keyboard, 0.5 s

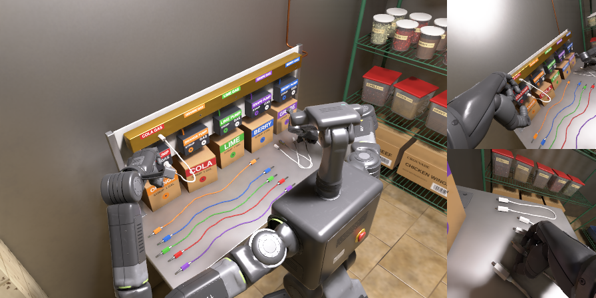R 352 1099 1344, -9 96 28, 95 0 30, 10, tips 17 27 107, 18 61 108, 6 43 74, -10 40 66, -22 39 59. L -215 645 682, 19 88 43, 14 41 -90, 18, tips 17 -24 106, 17 -70 108, 6 -44 74, -10 -40 66, -22 -40 59. Base. Camera 1103, -4 64 77, 100 6 0

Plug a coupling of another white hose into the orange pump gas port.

R> x8 thumb 1 5 -1 index 1 -5 -1 middle 0 0 -1 ring 0 0 -1
